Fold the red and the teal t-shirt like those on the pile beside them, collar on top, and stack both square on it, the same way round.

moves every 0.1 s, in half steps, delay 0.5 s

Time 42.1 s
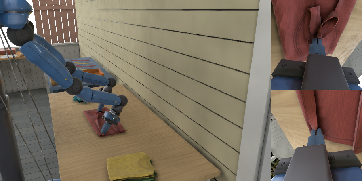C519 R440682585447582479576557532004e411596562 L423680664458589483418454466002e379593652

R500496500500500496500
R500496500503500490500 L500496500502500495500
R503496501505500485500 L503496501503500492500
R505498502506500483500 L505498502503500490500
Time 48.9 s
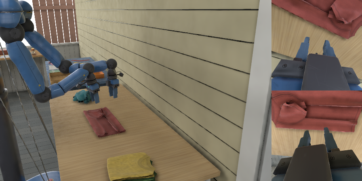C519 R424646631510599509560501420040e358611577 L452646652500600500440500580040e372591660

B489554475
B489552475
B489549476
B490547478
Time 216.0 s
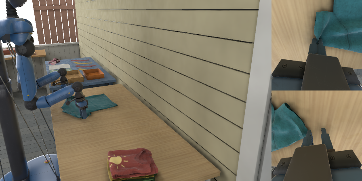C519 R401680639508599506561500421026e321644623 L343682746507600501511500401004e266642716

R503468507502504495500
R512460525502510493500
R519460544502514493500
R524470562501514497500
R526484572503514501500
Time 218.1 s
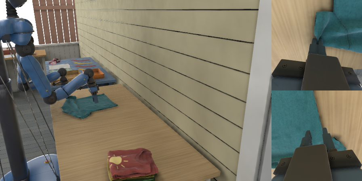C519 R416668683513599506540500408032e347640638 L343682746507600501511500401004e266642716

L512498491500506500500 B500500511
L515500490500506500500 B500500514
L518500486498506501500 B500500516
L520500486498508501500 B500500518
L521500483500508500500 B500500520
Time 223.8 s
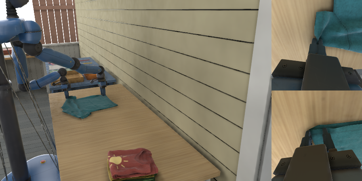C519 R418684765505600502547499412032e376596701 L342682746506600501511500401004e266644720

hold
R501504497500500500493
R502504495
R503504492
R503506490
R503506490
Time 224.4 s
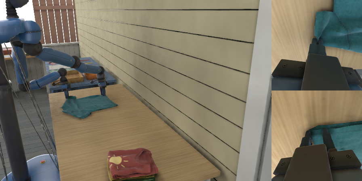C519 R418685765505600502547499412032e377593703 L342682746507600501511500401004e266644720

R505506490
R505506490
R503506490
R502508493500500500493
hold
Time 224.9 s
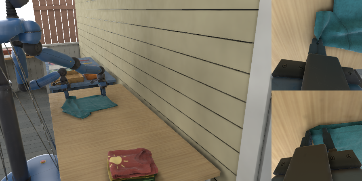C519 R419685764505600502547499412032e376598700 L342682746507600501511500401004e266644720

R499506498500500500493
hold
R497506499501500502496
hold
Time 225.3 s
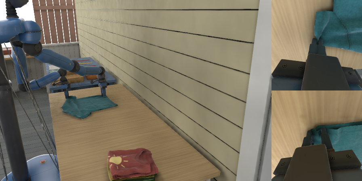C519 R420685763505600502547499412019e376601698 L342682746507600501511500401004e266644720

R499506498500500500497
hold
hold
R501500502501500497500
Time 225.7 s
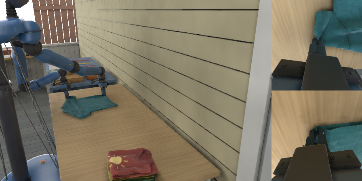C519 R420685762505600502547499412012e376601698 L342682746507600501511500401004e266644720

R501498502502498495500
R506494504503500492500
R513492506505502490500
R519492505505502490500
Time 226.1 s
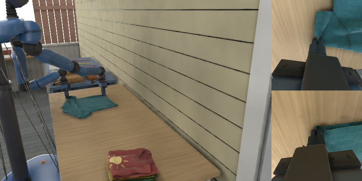C519 R420685762505600502547500412004e376602698 L342682746507600501511500401004e266644720

R520498503505502492500
R518500502504504494500
R513500501502502495500
hold
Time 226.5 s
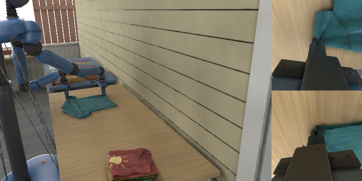C519 R421684763509599504547499412004e373606695 L342682746506600501511500401004e266644720

hold
hold
R501498497501500502500 L503492492502498499500
R503496497503500503500 L507484484503496497500
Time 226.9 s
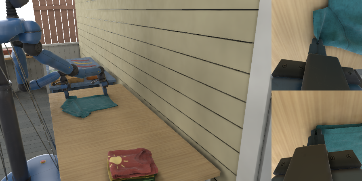C519 R425683764515599507545500411004e374607695 L343682746507600501511500401004e266644720

R504492494506502504500 L510478477505494496500
R503492490507502506500 L513474472505492496500
R502492489507500506500 L514472469504492494500
R503492490507500506500 L514474469504492494500
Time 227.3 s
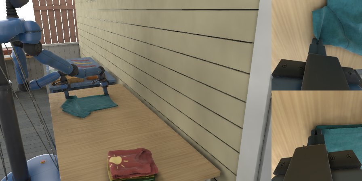C519 R426683764515599507545500411004e374607694 L343682745507600502511501401004e266644720

R503494490507500506500 L516474468506492493500
R505492490507500506500 L517476466504492494500
R505492490507498506500 L517476466502490495500
R503492490509498507500 L519476465502490495500
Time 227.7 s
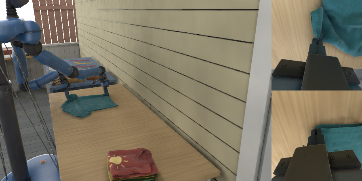C519 R426681762511599512544506410004e374611690 L346676739510599506517504402004e265644720

R504494488509500507500 L519478465502490493500
R504496488508500505500 L519480465502490493500
R505496490509500507500 L520484462502490493500
R506496487510498509500 L520488462502488493500
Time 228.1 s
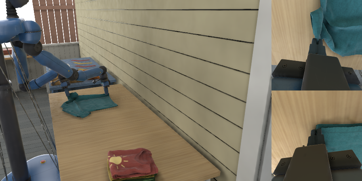C519 R427680760507598517544512411004e375614687 L349671732514598510524507403004e267644721

R505500485510498509500 L522498462500488494500
R507502484513500510500 L522508462498490494500
R507502484514500509500 L520514462498490494500
R507504484514498509500 L520516462497490493500
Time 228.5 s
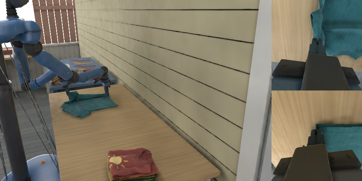C519 R428679757501597524544521413004e375617682 L354666724519597513532507406004e271644721

R505504485513498510500 L518518463495492493500
R506504487513498510500 L518520463496492495500
R506506487513498510500 L518520463496492495500
R506506487513500510500 L517520466494492496500
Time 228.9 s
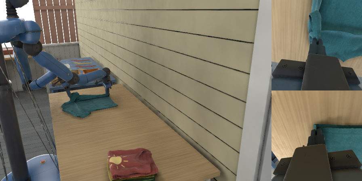C519 R429679754494594533542532415004e377619677 L358667715522597515541505409004e274644721

R505504490509500507500 L513518473494494496500
R503504492506500504500 L510514481497496497500
R500502496503500503500
R499500498 L501502497499498498500
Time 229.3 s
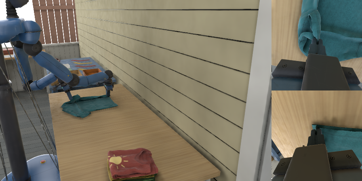C519 R431680751486590542541544420004e379621674 L362672707525596514546500411004e276644720

hold
hold
hold
hold
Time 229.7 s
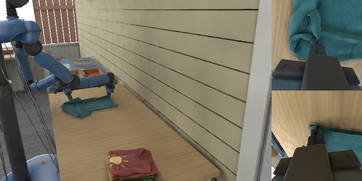C519 R432681749483587546539549422004e380621671 L365675702526596512549497413004e277644719

hold
R500498500502500499520
hold
R500500500500500500500
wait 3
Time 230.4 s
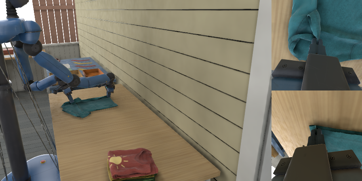C519 R432681749483587547539550422004e380621671 L365675702527596512550497413004e277644719

hold
hold
R499500498
R503498492499500498500
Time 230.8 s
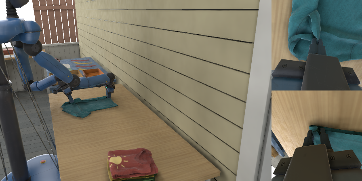C519 R432681749483587547539550422024e380621671 L365675702527596512550497413004e277644719

R508496486496500495500
R509496479494500496500
R510496475493500494500
R511496472491500493500
R513496472489500494500
R513496473488500496500
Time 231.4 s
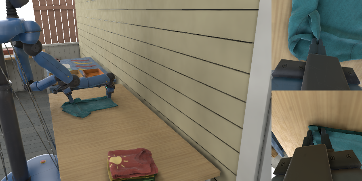C519 R432681748484587546540549422024e380621671 L365675702527596512550497413004e277644719

R510498477490500495500
R508498482492500497500
R506498487495500498500
R502498495
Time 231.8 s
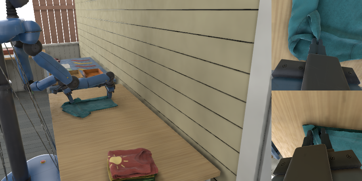C519 R435680742488591540542541419024e379623669 L365675702527596512550497413004e277644719

R499500498
hold
hold
R501486491495502498508
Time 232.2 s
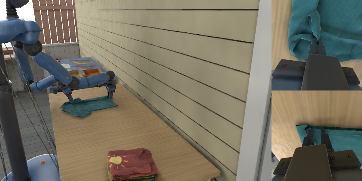C519 R437679737491594534543535417024e379623669 L365675702527596512550497413004e277644719

R502474478491502493500
R501468459490502491500
R500466440489500489500
R495470431489496487500
R486478430489490487500
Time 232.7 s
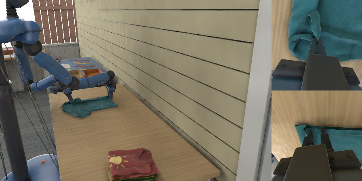C519 R437679737491594533543534416024e379624668 L365675702527596512550497413004e277644719

R479486431489488489500
R473488431492490490500
R469490432493490492500
R468492433493490492500
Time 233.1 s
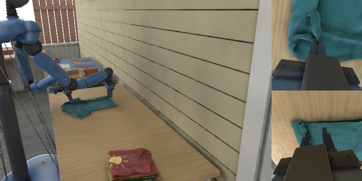C519 R437672726499597526545524414032e374629663 L365675702527596512550497413004e277644719

R468492433493492492500
R468492435495494493500
R468492435495494493500
R470494434493494494500
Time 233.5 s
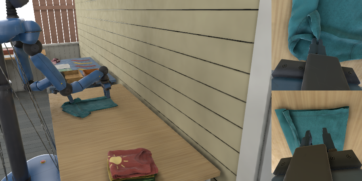C519 R433669713505598520552515416032e367634657 L365675702527596512550497413004e277644719

R475496447494494496500
R482496464497496497500
R491498482
hold
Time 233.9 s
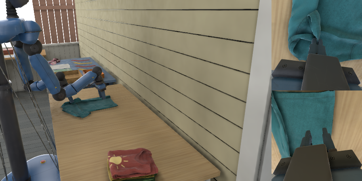C519 R425666696511598516558507419032e355640647 L365675702527596512550497413004e277644719

hold
hold
hold
L498498501
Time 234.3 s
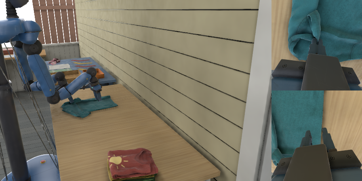C519 R420665686513598513561502421032e349642642 L365675702527596512550497413004e277644719

R500500504500498500500 L499498503 B500500498
R499500509 L498500505500498500500 B500500496
R498498511500498500500 L496500506500496500500 B500500494
R497498514500496500500 L497500508500496500500 B500500493
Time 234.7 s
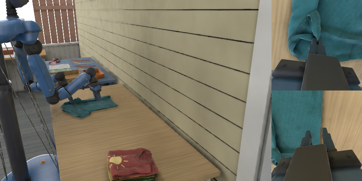C519 R420666686513598513561502421032e349642643 L365675702527596512550497413004e277644719

R496500519500496500500 L495498510500496500500 B500500491
R497500520500496500500 L494498513500496500500 B500500489
R496500523500496500500 L492500514500494500500 B500500488
R496500527500494500500 L493500516500494500500 B500500486
R495498530500494500500 L492500518500494500500 B500500484
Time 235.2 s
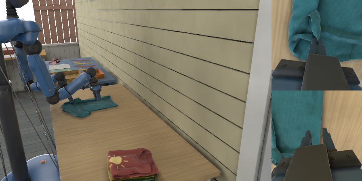C519 R420665686513598513562502421032e350642642 L365675702527596512550497413004e277644720

R493498533502492499500 L490500519500492500500 B500500483
R494500534502492499500 L488498520500492500500 B500500482
R493500537500492500500 L489498521500492500500 B500500481
R493500537500492500500 L490500523500490500500 B500500480
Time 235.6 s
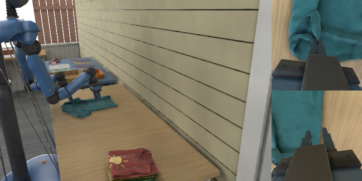C519 R420666686513598513562502421032e350641642 L364675703527596512550497413004e277644721

R494500539500492500500 L488500524500490500500 B500500479
R493498542500492500500 L488500524500490500500 B500500478
R491498544500490500500 L488500524500490500500 B500500478
R491500544500490500500 L486500525500490500500 B500500477
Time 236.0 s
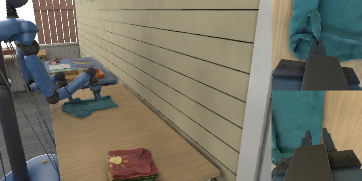C519 R420666686513598513562502422032e350641641 L364675703527596512550497413004e278644722

R493498543500490500500 L486500525500490500500 B500500477
R491500544500490500500 L489498526502490499500 B500500476
R492500546502490499500 L487500527502490499500 B500500476
R491498544503490501500 L487500527500490500500 B500500477
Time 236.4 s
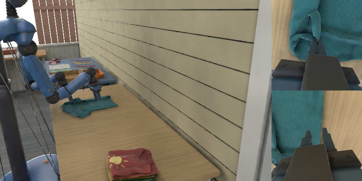C519 R420665687513598513562502421032e350640640 L365675703526596512550497414004e278644724

R491498544501490502500 L486498525500490500500 B500500478
R493500543500492500500 L486500525500490500500 B500500478
R493500542500492500500 L488500524500490500500 B500500478
R492500540500490500500 L490500523500492500500 B500500478
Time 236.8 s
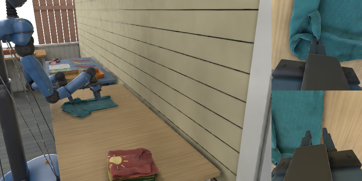C519 R420666687513598513562502422032e350638639 L364675703527596512551497414004e279644726

R494498539500492500500 L490500523500492500500 B500500479
R493498537500492500500 L489500521500492500500 B500500480
R492500535502492499500 L488498520500492500500 B500500482
R493500533502494499500 L490498519500492500500 B500500483
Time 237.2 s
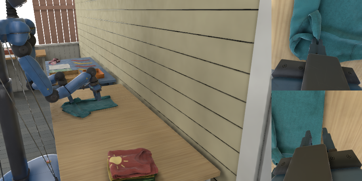C519 R420666687513598513562502422032e350637639 L364675703527596512551497414004e279643728

R495498530500494500500 L492500518500492500500 B500500484
R495498526500494500500 L493500516500494500500 B500500486
R496500523500494500500 L492500514500494500500 B500500488
R497500520500496500500 L492500512 B500500489
